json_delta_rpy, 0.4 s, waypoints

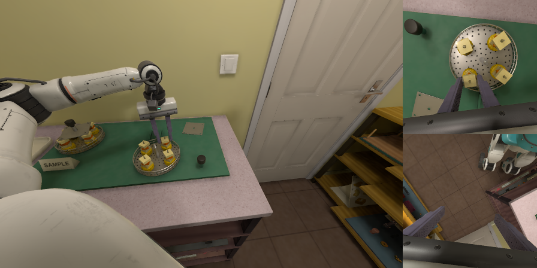R 400 -299 263, 0 0 -100, 0 100 0, 128. L 428 401 60, 0 0 -100, -78 62 0, 38. Base. Head 32 39. Camera 143 45 431, 66 41 -63, 52 -85 0

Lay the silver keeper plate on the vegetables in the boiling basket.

{"right": {"position": {"x": -0.2, "y": -0.4, "z": -0.4}}, "left": {"position": {"x": 0.0, "y": 0.0, "z": 38.0}, "rotation": {"roll": -0.1, "pitch": -0.1, "yaw": 0.0}}, "head": {"pan": -0.5, "tilt": 0.0}}
